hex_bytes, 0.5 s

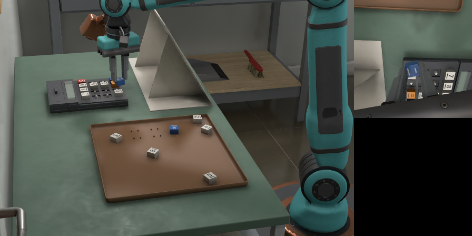R -153 684 1561, 0 100 -1, -88 0 -48, 22. Base. Camera 791, 1 46 89, 100 -2 0

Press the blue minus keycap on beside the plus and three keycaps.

2BC7F986C802801A66FFF800800800
